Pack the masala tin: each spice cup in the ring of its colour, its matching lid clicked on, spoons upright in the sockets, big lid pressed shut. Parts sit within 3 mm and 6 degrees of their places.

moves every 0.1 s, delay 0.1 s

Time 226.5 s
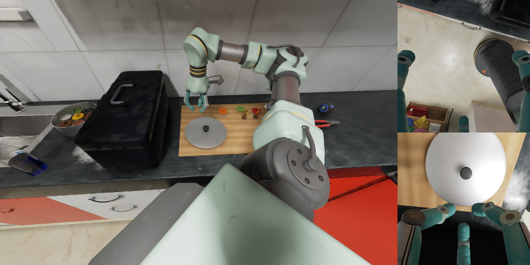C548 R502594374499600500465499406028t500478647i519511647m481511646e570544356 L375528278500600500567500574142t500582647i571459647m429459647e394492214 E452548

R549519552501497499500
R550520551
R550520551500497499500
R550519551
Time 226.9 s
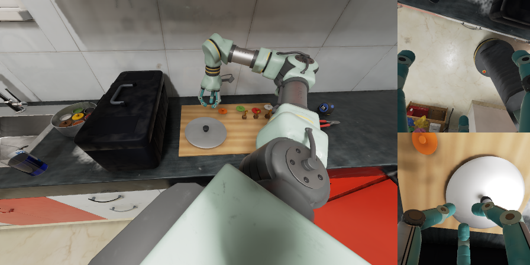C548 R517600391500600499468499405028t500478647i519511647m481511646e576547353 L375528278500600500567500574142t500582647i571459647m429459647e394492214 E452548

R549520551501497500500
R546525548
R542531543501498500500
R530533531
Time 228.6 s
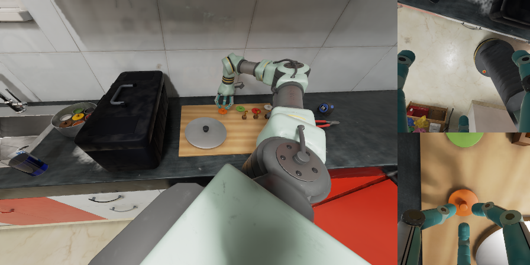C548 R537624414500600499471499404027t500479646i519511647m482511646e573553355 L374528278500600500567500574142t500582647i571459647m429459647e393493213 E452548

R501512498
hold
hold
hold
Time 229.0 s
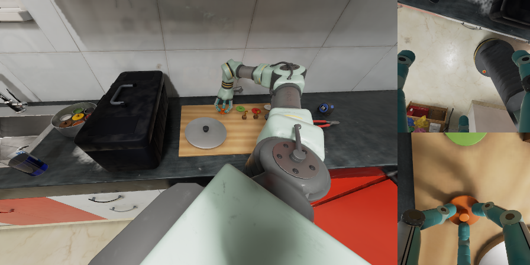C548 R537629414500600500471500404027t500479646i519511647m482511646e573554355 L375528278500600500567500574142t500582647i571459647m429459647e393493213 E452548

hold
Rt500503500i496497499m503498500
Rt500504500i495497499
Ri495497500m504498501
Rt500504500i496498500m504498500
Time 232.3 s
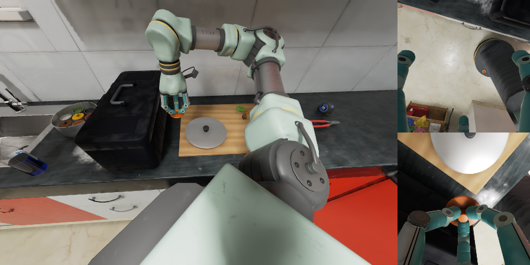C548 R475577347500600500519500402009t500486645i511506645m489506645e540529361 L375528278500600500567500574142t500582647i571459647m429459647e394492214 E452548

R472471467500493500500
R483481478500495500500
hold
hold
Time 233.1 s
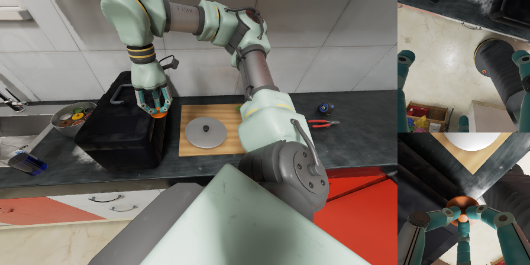C548 R466568337500600500527500404009t500486645i511506645m489506645e531523360 L375528278500600500567500574142t500582647i571459647m429459647e394492214 E452548

B503503500
B508507500
B513512500
B518518500
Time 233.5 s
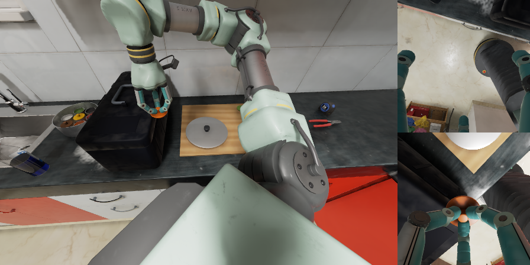C548 R465568337500600500527500404009t500486645i511506645m489506645e529523360 L374527278500600500567500574142t500582647i571459647m429459647e392492214 E452548

B524523500
B529528500
B534532500
B538536500
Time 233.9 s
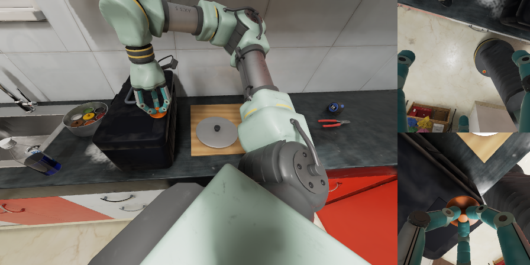C548 R465568337500600500527500404009t500486645i511506645m489506645e529523360 L374528278500600500567500574142t500582647i571459647m429459647e393492214 E452548

B542539500
B545543500
Rt500515492i481487486 B548545499
B550547499
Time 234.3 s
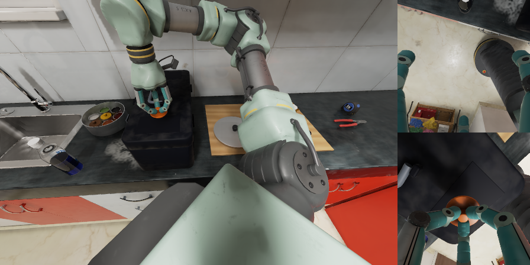C548 R466568337500600500527500404009t500486645i511506645m489506645e530523360 L374528278500600500567500574142t500582647i571459647m429459647e393492214 E452548

B551549500
B552551500
B553551500
B554551500
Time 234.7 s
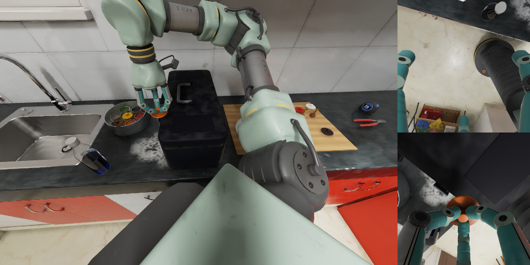C548 R466568337500600500527500404009t500486645i511506645m489506645e531523360 L375528278500600500567500574142t500582647i571459647m429459647e394492214 E452548

B553550500
B551549500
B549547500
B547544500
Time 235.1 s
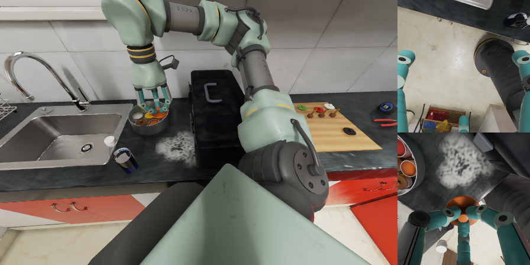C548 R466568337501600500527500404009t500486645i511506645m489506645e531523360 L375528278500600500567500574142t500582647i571459647m429459647e395492214 E452548

B544541500
B540538500
B536535500
B532531500
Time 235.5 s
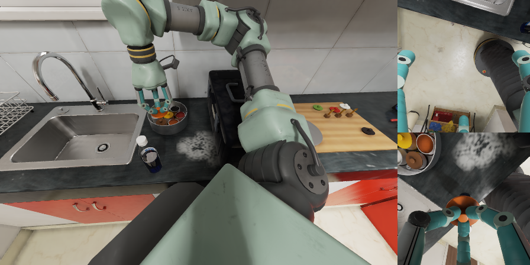C548 R466568337501600500527500404009t500486645i511506645m489506645e532523360 L375528278500600500567500574142t500582647i571459647m429459647e395492213 E452548

B527526500
B522521500
B517516500
B512511500
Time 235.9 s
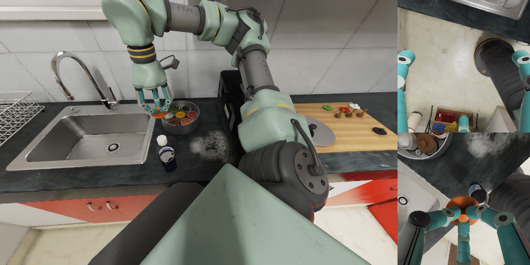C548 R467568337501600500527500404009t500486645i511506645m489506645e532523360 L375528278500600500567500574142t500582647i571459647m429459647e395492213 E452548

B506505500
hold
hold
hold
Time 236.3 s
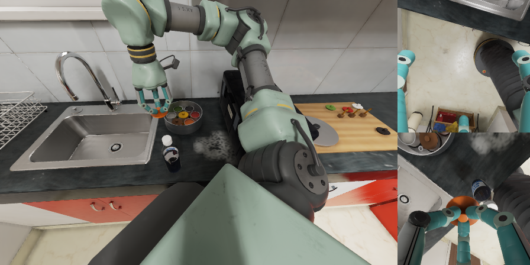C548 R466568337500600500527500404009t500486645i511506645m489506645e531523360 L375527278500600500567500574142t500582647i571459647m429459647e394492213 E452548

hold
hold
hold
hold
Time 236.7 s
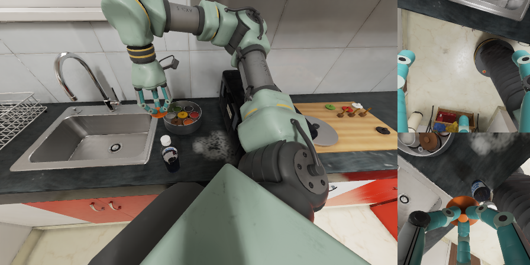C548 R466568337500600500527500404009t500486645i511506645m489506645e531523360 L375528278500600500567500574142t500582647i571459647m429459647e394492214 E452548

hold
R502500500
R504508506500498500500
R507518515500496500500
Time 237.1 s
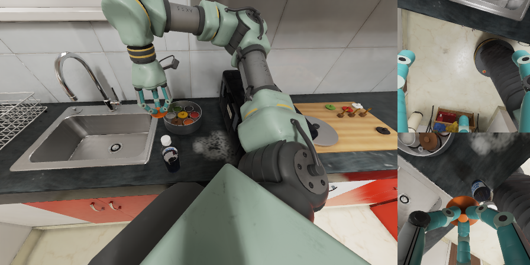C548 R466568338500600500527500404009t500486645i511506645m489506645e531523360 L375528278500600500567500574142t500582647i571459647m429459647e394492214 E452548

R512530525500494500500 L500500499
R517539534500492500500
R521545540500491501500
R522546544500490501500
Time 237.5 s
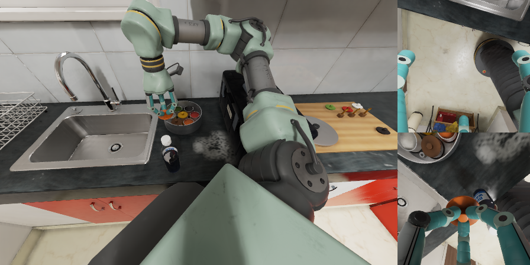C548 R470579347500600500534500406009t500486645i511506645m489506645e538530362 L375528278500600500567500574142t500582647i571459647m429459647e394492214 E452548

R523544546500490501500
R524542548501490500500
R525540549501490500500
R525539551501490500500
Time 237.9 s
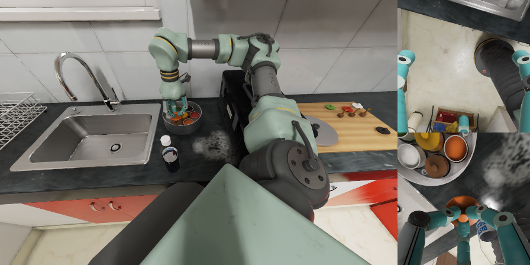C548 R477593362500600500544500410009t500486645i511506645m489506645e548538362 L375528278500600500567500574142t500582647i571459647m429459647e394492214 E452548

R525538550501489500500m517489489
R523537548501490500500
R519534536501492500500
R512529523
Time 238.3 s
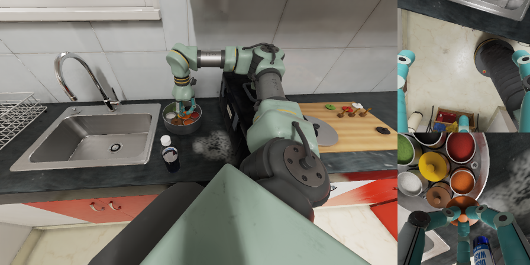C548 R484605377500600499553500415009t500486645i511506645m489506645e553544362 L375528278500600500567500574142t500582647i571459647m429459647e394492214 E452548

R507519511
R503510504
hold
hold
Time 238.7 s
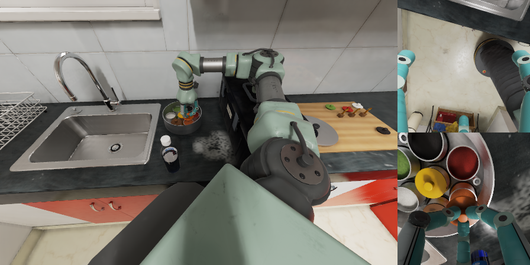C548 R486611380500600500555500417009t500486645i511506645m489506645e554546362 L375528278500600500567500574142t500582647i571459647m429459647e394492214 E452548

hold
hold
R500509499
R499519499
R499524499
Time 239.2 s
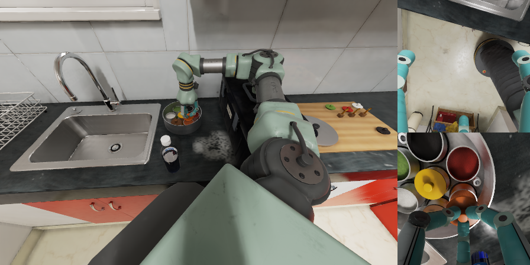C548 R486613380500600500555500416009t500486645i511506645m489506645e554547362 L375528278500600500567500574142t500582647i571459647m429459647e394492214 E452548

R499522498
R500519498
R500516498
R501512498
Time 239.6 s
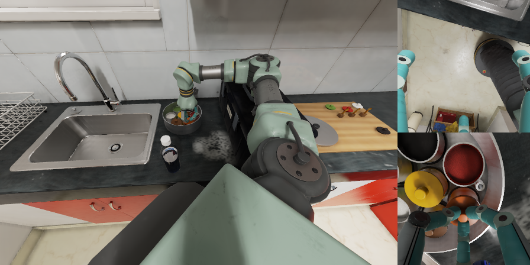C548 R486620380500600500555500416009t500486645i511506645m489506645e553550362 L375528278500600500567500574142t500582647i571459647m429459647e394492214 E452548

R501508499
R501507499
R501503499t500516491
R501497499
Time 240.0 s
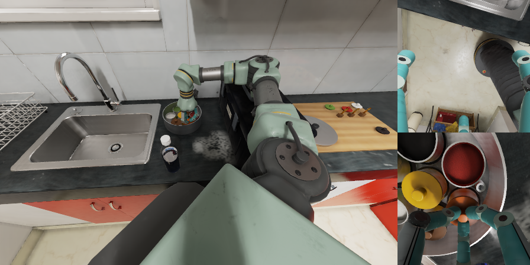C548 R485620381499600501555501416009t500486645i511505645m489506645e553551363 L374528278500600500567500574142t500582647i571459647m429459647e394492215 E452548

R501491499
R501490499i480487486m518489488
hold
hold
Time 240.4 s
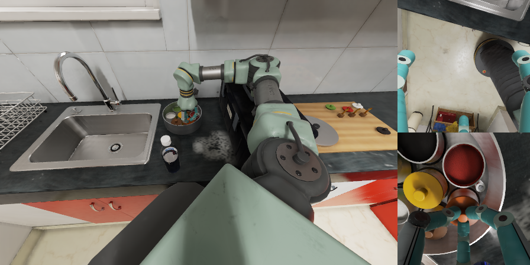C548 R486619380500600500555500416009t500486645i511505645m489506645e554550362 L375528278500600500567500574142t500582647i571459647m429459647e394492213 E452548

Ri481487486
hold
hold
R499503499
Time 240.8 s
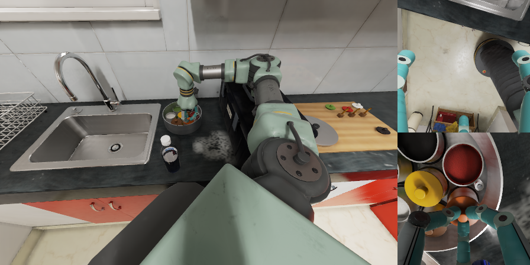C548 R486618380500600500555500416009t500486645i511505645m489506645e554549362 L375528278500600500567500574142t500582647i571459647m429459647e394492214 E452548

R500506499
R500506498
hold
hold
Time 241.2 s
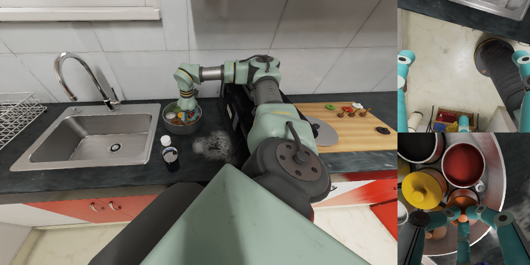C548 R486620380500600500555500416009t500486645i511505645m489506645e553550362 L375528278500600500567500574142t500582647i571459647m429459647e394492214 E452548

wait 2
Rt500509496i490493494m509494495
Rt500499500i499500500m501500500
Rt500498500i501501500m499501500
Rt500497500i502501500m498501500
Rt500497500i503502500m497502500
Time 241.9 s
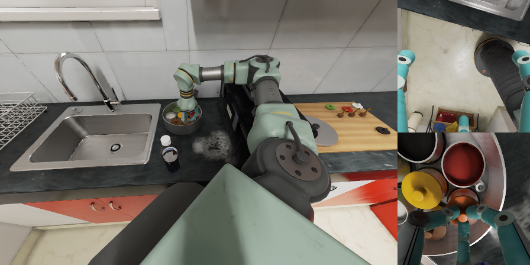C548 R486620380500600500555500416013t500484645i512506645m488507645e553550362 L375528278500600500567500574142t500582647i571459647m429459647e394492214 E452548

Rt500495500i506503500m494503500
Rt500493501i507505501m493504501
Rt500493501i508505501m493505501
R500491499t500493502i507505502m494504502
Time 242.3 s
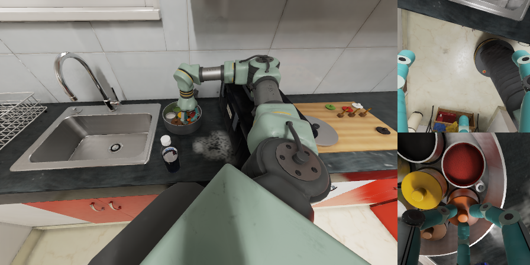C548 R486620380500600500555500416025t500478645i518510645m482510645e553550362 L375528278500600500567500574142t500582647i571459647m429459647e394492214 E452548

R500478499m495503502
R497462493t500501500i499500500m501500500e496482500
R492449482t500509497i489494496m510494496
R486444468t500503499i497498499m504498499
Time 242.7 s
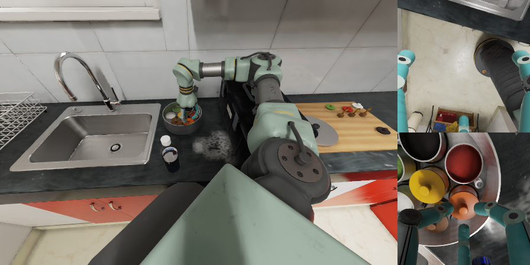C548 R485612379500600500555500416028t500478646i519511646m482511646e554546362 L375528278500600500567500574142t500582647i571459647m429459647e394492213 E452548

R480446455t500507497i491495496m510494496
R476450447t500498502i504502502m496502502
R474453444
R473453443
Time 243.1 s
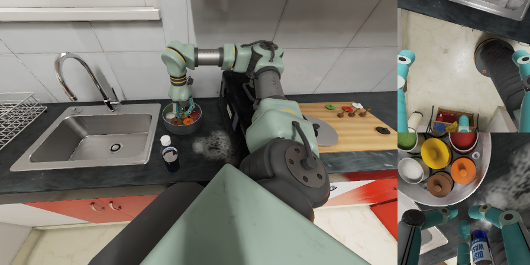C548 R478596365499600500555501416023t500479646i517510646m484509646e549539362 L375528278500600500567500574142t500582647i571459647m429459647e394492214 E452548

R474452443
R475450444
R476448446
R478452452
